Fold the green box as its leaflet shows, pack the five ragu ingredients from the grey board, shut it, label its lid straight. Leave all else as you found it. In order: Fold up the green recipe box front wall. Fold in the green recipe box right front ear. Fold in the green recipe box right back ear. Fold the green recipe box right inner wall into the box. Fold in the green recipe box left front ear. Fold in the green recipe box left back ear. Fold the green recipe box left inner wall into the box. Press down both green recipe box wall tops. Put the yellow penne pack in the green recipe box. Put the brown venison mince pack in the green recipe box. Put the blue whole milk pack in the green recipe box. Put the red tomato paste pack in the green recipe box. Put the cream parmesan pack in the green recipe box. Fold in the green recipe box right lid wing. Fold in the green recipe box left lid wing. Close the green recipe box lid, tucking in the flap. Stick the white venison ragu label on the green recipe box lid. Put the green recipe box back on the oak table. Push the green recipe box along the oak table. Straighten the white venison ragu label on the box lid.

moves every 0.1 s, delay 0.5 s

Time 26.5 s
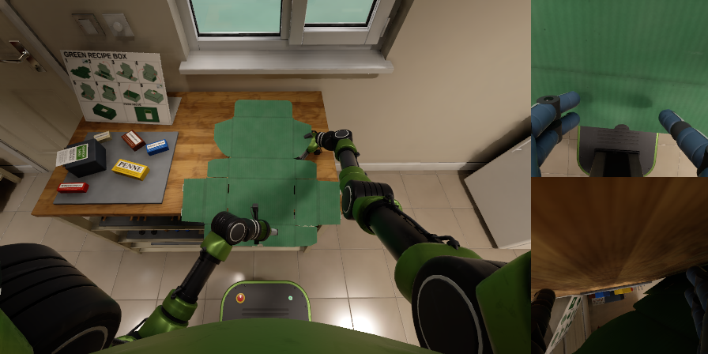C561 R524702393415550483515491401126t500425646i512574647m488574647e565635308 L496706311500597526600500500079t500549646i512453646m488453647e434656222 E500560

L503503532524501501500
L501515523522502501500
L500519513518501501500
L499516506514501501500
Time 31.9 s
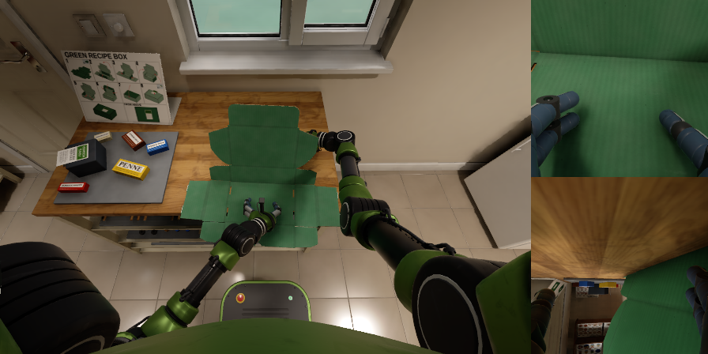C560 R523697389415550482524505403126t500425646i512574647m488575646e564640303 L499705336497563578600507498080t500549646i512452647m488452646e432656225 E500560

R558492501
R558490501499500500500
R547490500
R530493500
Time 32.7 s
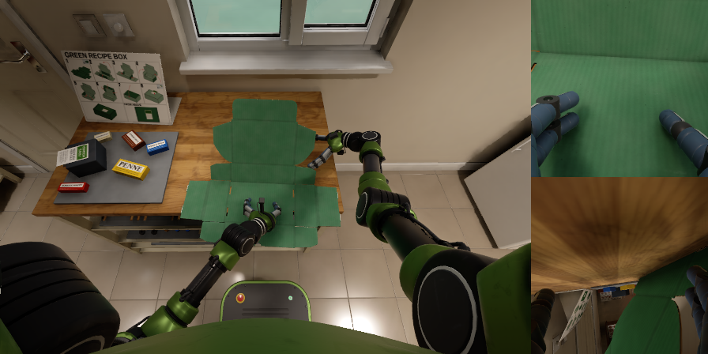C560 R552697393414550490508494400126t500425646i512574647m488574647e578635306 L499705336497563578600507498080t500549646i512452647m488452647e432656225 E500560

hold
R499496501e501494501 L499507499e502496498
R499490500e501488501 L499501499e502489498
R499481500e500479501 L499491499m500499501e501480498
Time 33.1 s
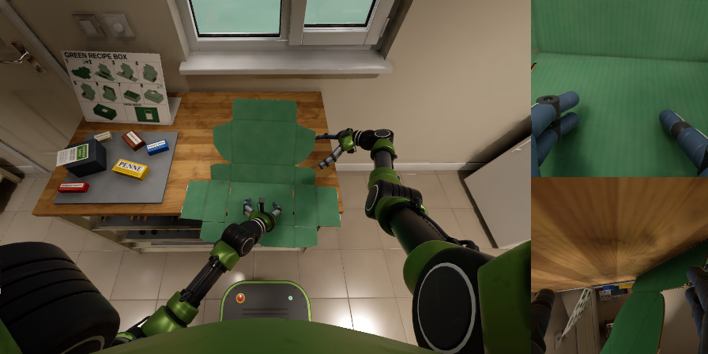C560 R557696393414550490509494401126t500425646i512574647m488574647e580634307 L499705336497563578600507498080t500549646i512452647m488452647e432656225 E500560

R499472499e500475499 L500480499m500499501e501474498
R499465499e499474497 L500468499e500470498
R499463498e499473497 L501464497m500501499e499470498
R499466497e500471500 L500466497m500501499e500471499
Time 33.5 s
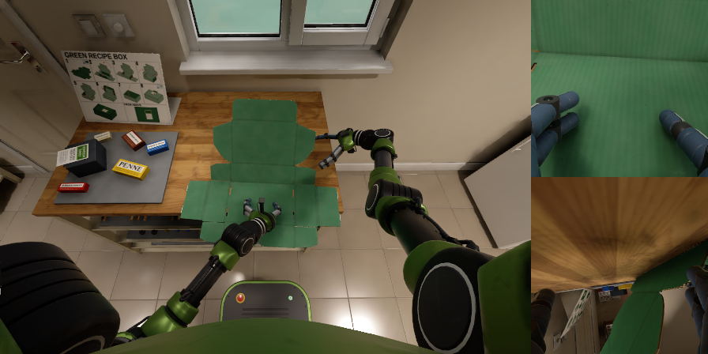C561 R558696393414550489509494401126t500425646i512574647m488574647e580634306 L498706336497564577600507498080t500549646i512452647m488453647e432657224 E500560

R499468498e500470501 L500469498e500471500
R499471499e501469502 L500472499e501471500
R499471499e501469502 L500472499e501472500
R499470499e501469502 L500471499e500471500
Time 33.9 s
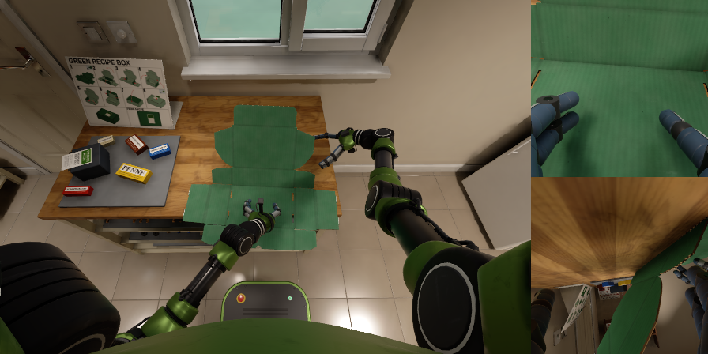C561 R558695392414551489509494401126t500425646i512574647m488574647e580636304 L499706335499564577600504498080t500549646i512452647m488452647e433657223 E500560

R499470499e501469502 L500470499e500471500
R499471498e501468503 L500472499e501471500
R499476498e502465506 L499477499e501471501
R499484499e502472506 L499485499e501479501
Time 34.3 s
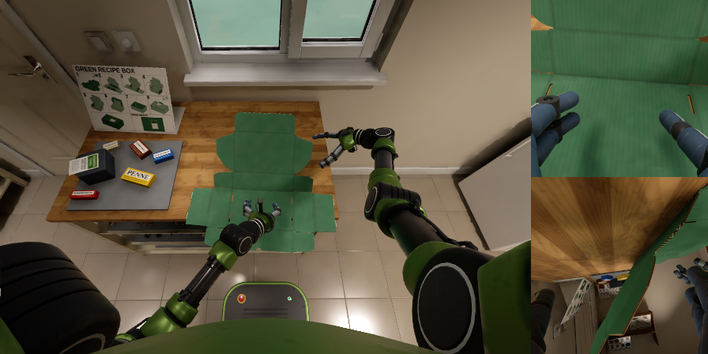C561 R558695392414550489509494401126t500425646i512574647m488574647e579635304 L499706335499564576600504497080t500549646i512452647m488453647e432656223 E500560

hold
R500497499
hold
hold
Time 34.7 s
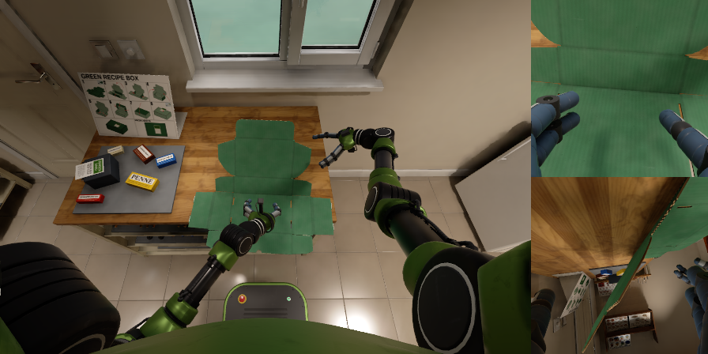C561 R558695392414550489509494401126t500425646i512574647m488574647e580636305 L499707335499564576600504497080t500549646i512452647m488453647e432657223 E500560

hold
R510498486509495496500t500505500i500495500m500495500 L493503481500507508500t500505500i500495500m500494500
R519498473517490492500t500512500i500488500m500488500 L486506464500515516500t500514500i500486500m500486500
R520499463523484487500i500489500 L481509449500522522500t500521500i500479500m500479500
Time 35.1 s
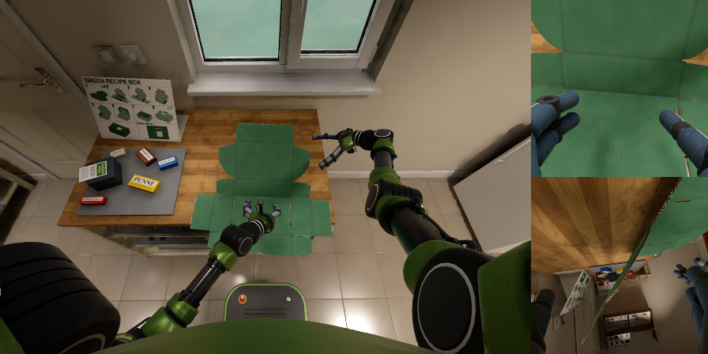C561 R558696392414550489509494401126t500425646i512574647m488574647e580633305 L499708335499564576600504497080t500549646i512452647m488453647e433656223 E500560

R512499460525481484500t500511499i500489499m500490499 L480510444499525524500t500520500i500482500m500482500
R499500462524479482500t500511499i500489499m500490499 L481511444498526524500i500488500m500488500
R488501466522477481500t500511500i500489500m500489500 L482513446497527524500t500506499i500493499m500493499
R478502471520476480500t500512500i500488500m500488500 L484517451496527524500
